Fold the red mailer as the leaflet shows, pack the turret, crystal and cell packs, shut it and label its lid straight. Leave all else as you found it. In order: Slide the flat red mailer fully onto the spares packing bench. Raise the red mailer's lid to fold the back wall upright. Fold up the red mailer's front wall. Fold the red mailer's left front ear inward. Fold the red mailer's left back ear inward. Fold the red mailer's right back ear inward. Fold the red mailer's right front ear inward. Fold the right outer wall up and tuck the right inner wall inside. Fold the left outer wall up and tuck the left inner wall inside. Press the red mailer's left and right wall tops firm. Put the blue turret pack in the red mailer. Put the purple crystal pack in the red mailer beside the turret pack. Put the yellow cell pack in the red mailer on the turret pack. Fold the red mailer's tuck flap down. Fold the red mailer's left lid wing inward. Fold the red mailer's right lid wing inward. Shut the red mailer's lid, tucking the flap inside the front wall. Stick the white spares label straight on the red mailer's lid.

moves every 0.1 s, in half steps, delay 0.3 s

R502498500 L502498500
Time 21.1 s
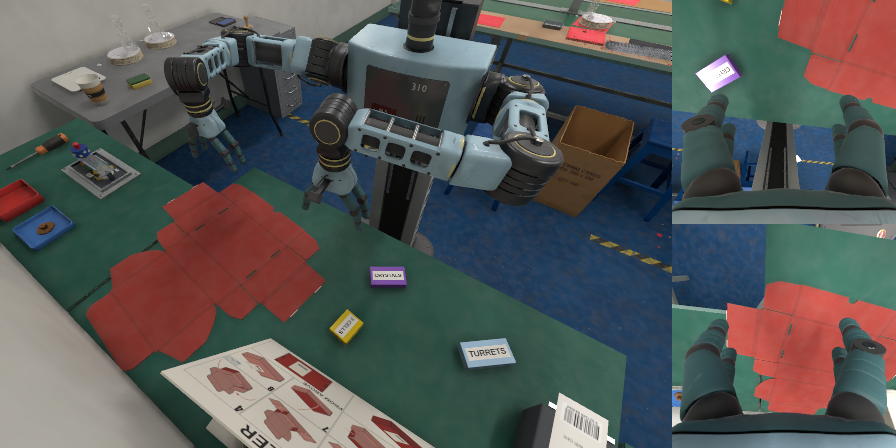C551 R417629414500600500589500454111t519434631i519566631m481566631r481434631e428590488 L496624360500600500411500546112t519566631i519434631m481434631r481566631e570579342

hold
R504496501e499508496 Le498506502
Re497516495 L504498501e498512502
Re497526493 Le497518504
R502498500e495528491 Le495522505
Re497528491 Le495522505
R502500502e497522493 L502500502e495518505
Re499514496
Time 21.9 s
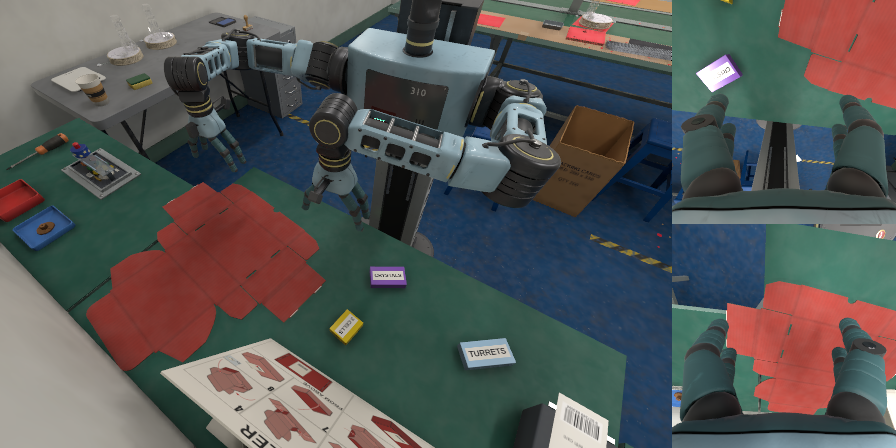C551 R417629414500600500589500454111t519434631i519566631m481566631r481434631e427593487 L496624360500600500411500546112t519566631i519434631m481434631r481566631e570581342

hold
hold
hold
hold
R502498498
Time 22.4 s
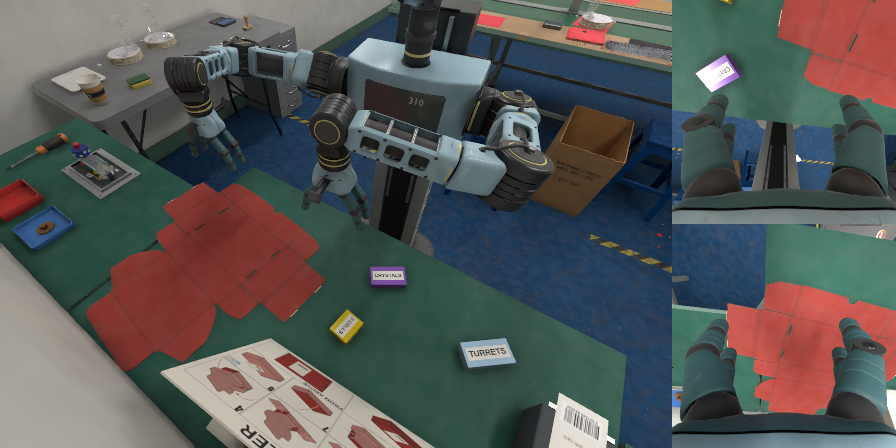C551 R417629414500600500589500454111t519434631i519566631m481566631r481434631e427597487 L496624360500600500411500546112t519566631i519434631m481434631r481566631e569584343

R503498492496502501500
R504496484491504503500
R506494473485506506500
R508490461478508509500
R510486447470510510500
R514480435462510510500
R518472424454512509500
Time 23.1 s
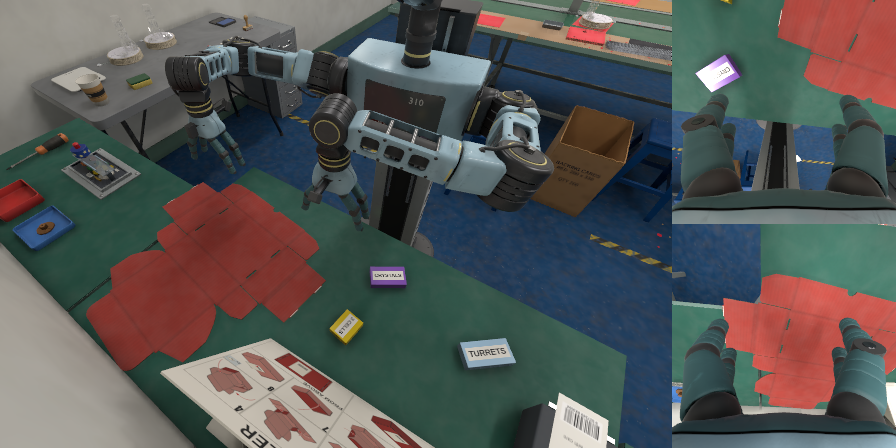C551 R418629410497600493588499452111t519434631i519566631m481566631r481434631e427596486 L496624360500600500411500546112t519566631i519434631m481434631r481566631e569584343

R526462413448512508500
R533452404440514507500
R540440397433512504500e500502500
R547428390423512500500e502506502
R550424384412514496500
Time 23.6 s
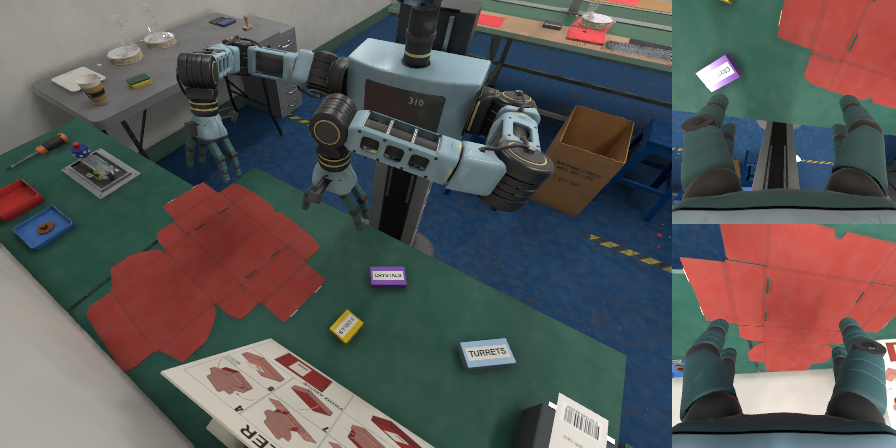C551 R421623393489593464584489446111t519434631i519566631m481566631r481434631e427596486 L496624360500600500411500546112t519566631i519434631m481434631r481566631e569584343

R546434386404518493500
R540458399406516490500e504572501 Le500500500
R541480419412510490500e507598495
R552492427414502491500
R579492423412490492500e511622479
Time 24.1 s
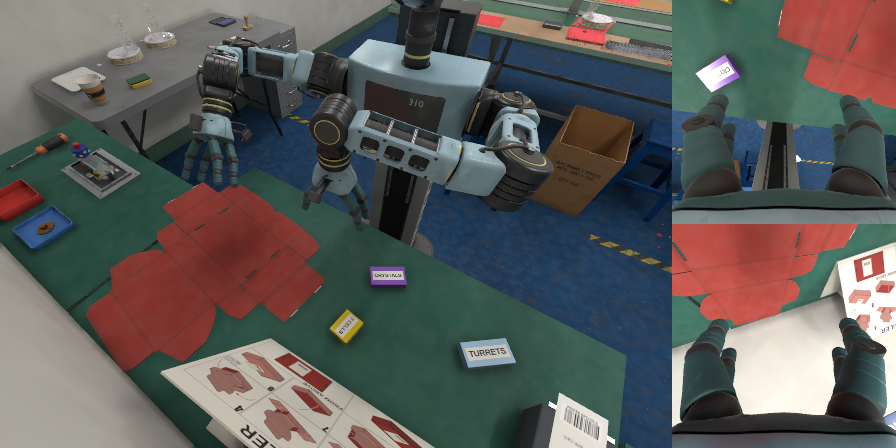C551 R427610370482560422577459451111t519434631i519566631m481566631r481434631e427597486 L496624360500600500411500546112t519566631i519434631m481434631r481566631e569584343

R600470427413472501500e513602472
R607440436418456518500e507572465
R602414445425442543500e495532457
R586408457435438565500e485500453
R567422470449440581500e478472456
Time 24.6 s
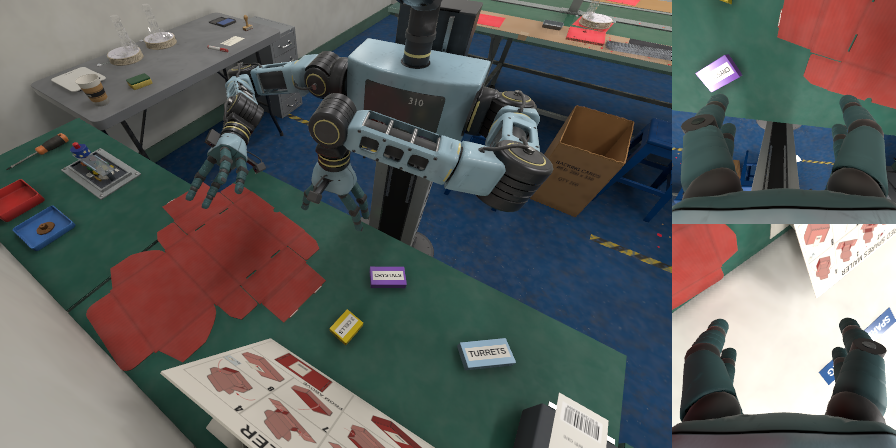C551 R439604356489509401578439486111t519434631i519566631m481566631r481434631e429616483 L496624360500600500411500546112t519566631i519434631m481434631r481566631e569584343

R549446483464444590500e478456462
R537474496477448596500
R527506506491452596500
R522536516506454594500
R526562526519454588500e489452482
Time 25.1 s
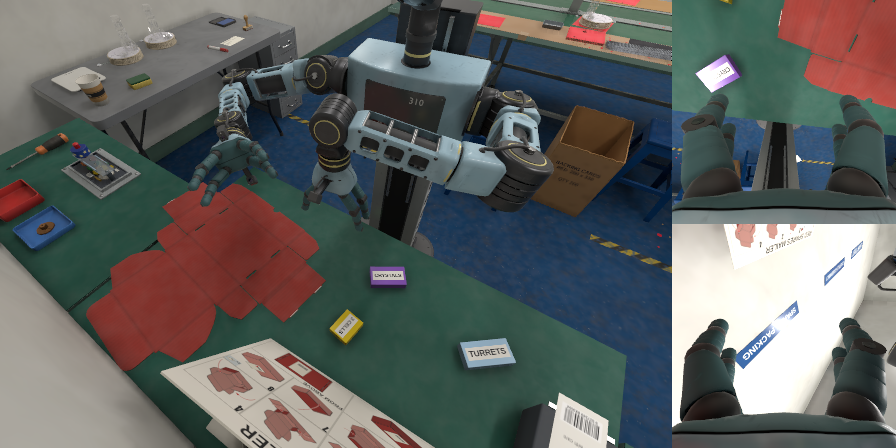C551 R453589349534481408593490536111t519434631i519566631m481566631r481434631e425612475 L496624360500600500411500546112t519566631i519434631m481434631r481566631e569584343

R533584535534456582500e491458482
R538600542545462578500e491458478 L504498501
R533608548555470575500e492462474
R517606549557480574500e494466475
R492598549557492574500e494466473
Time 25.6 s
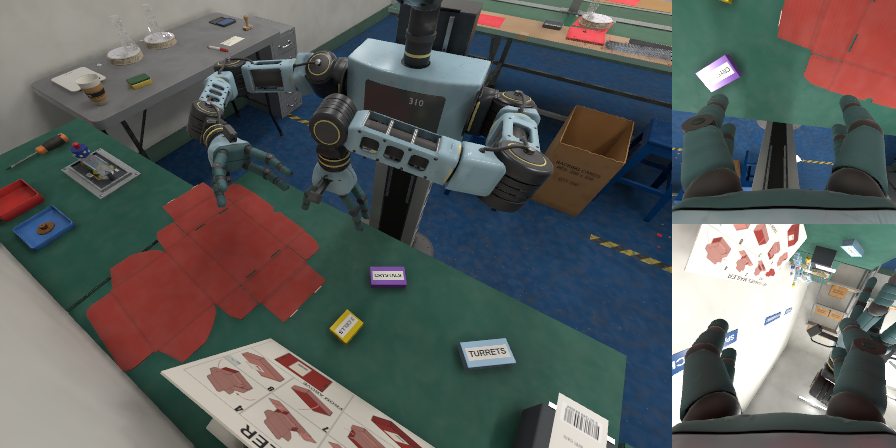C551 R460602355562522425568533565111t519434631i519566631m481566631r481434631e423603472 L496624360500600500411500546112t519566631i519434631m481434631r481566631e569584343

R466586547553502573500e497462477 Le500498500
R445570544548512572500e499462478
R427552539542520571500e499466484
R420532536534526568500e500466486
R418516534527530563500e502466488
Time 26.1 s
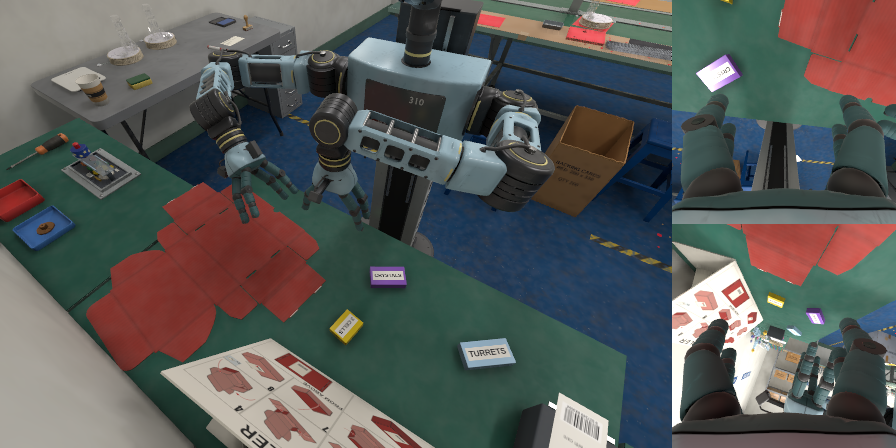C551 R458623365542574447547532582111t519434631i519566631m481566631r481434631e422596468 L496624360500600500411500546112t519566631i519434631m481434631r481566631e569583343

R420502530520530556500e503466492
R427492525515530549500e503470494
R436486522510526540500e503478494
R449484518507522533500e503480494
R461486514504516525500
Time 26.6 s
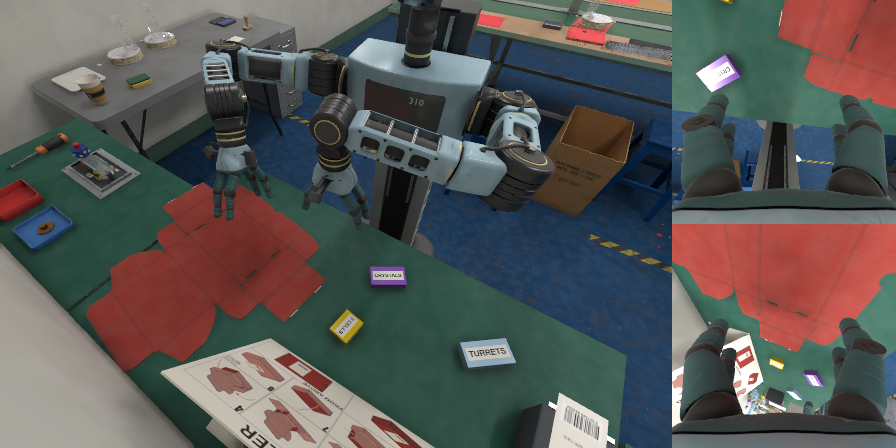C551 R438628372494592461549537579111t519434631i519566631m481566631r481434631e422589467 L496624360500600500411500546112t519566631i519434631m481434631r481566631e569584343

R476490508503512519500
R489494506
hold
hold
hold
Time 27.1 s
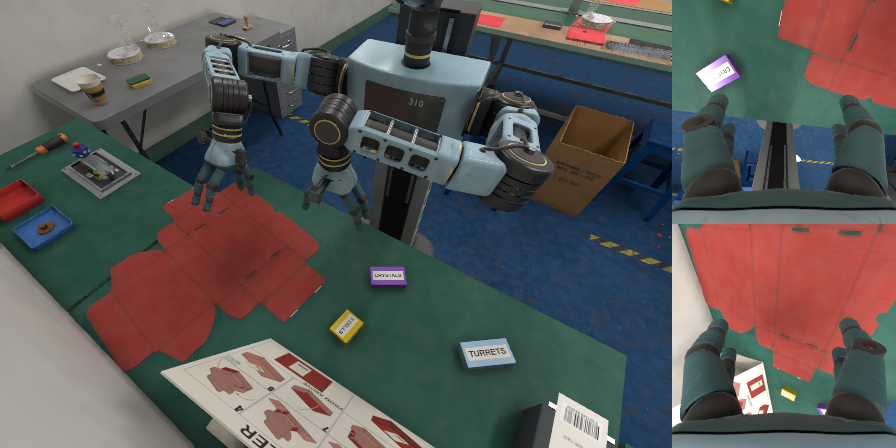C551 R431626375477591465551542575111t519434631i519566631m481566631r481434631e423587467 L496624360500600500411500546112t519566631i519434631m481434631r481566631e569584343

hold
hold
R504498501
R506496501
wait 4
B500496499
B499487496
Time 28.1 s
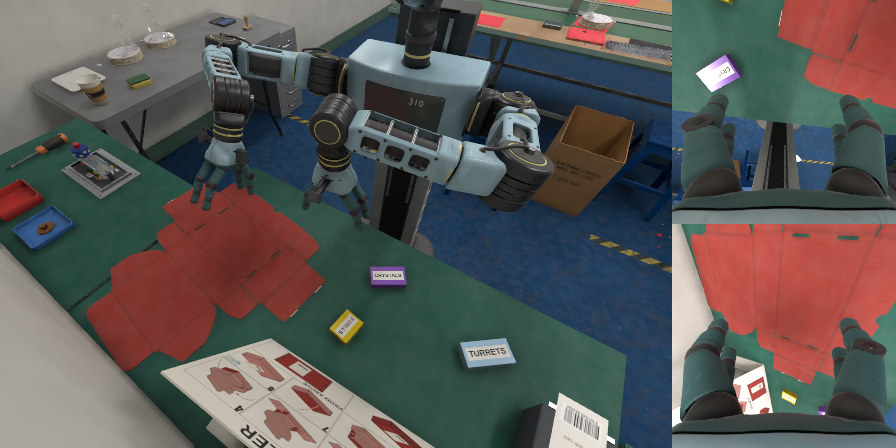C551 R431625375476591465551542575111t519434631i519566631m481566631r481434631e423586467 L496624360500600500411500546112t519566631i519434631m481434631r481566631e569584343

B498475492
B497464488
B496455485
B495449483
B495445482
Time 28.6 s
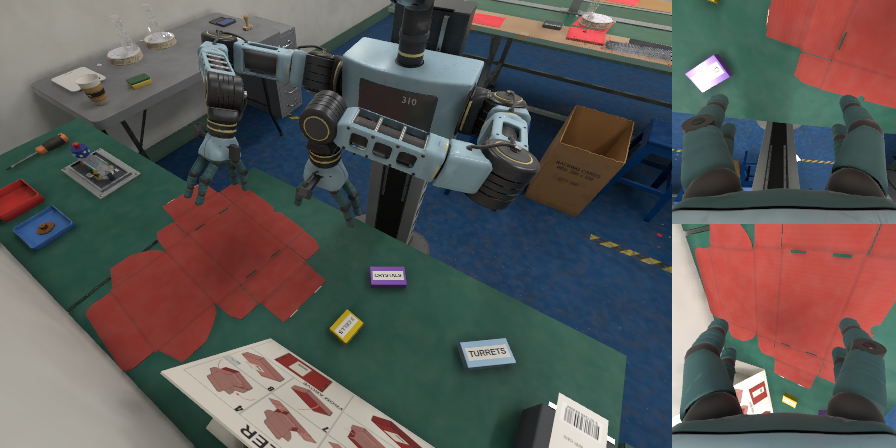C551 R422625382475591466552542574111t519434631i519566631m481566631r481434631e415587475 L487624366500600500412500548112t519566631i519434631m481434631r481566631e558584348

B495444481
B495446482
B496451483
B497458486
B497467489
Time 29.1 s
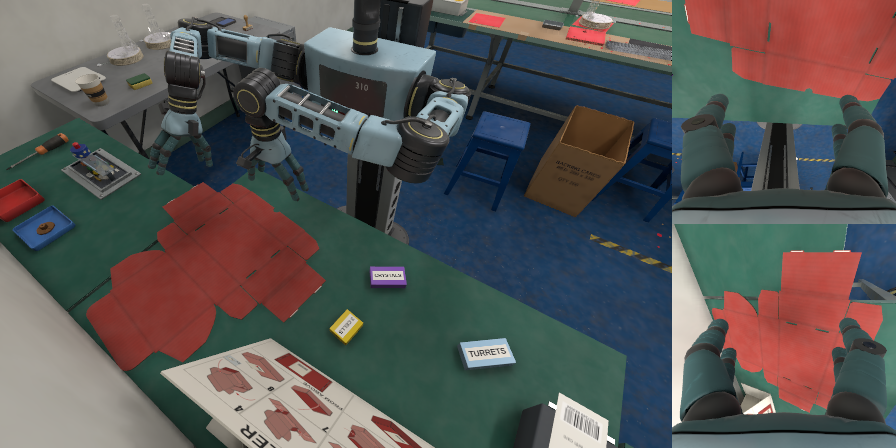C551 R392626408473591467558542570111t519434631i519566631m481566631r481434631e392587500 L455624388500600500416500554112t519566631i519434631m481434631r481566631e527584364

B498477493
B499489496
hold
hold
hold
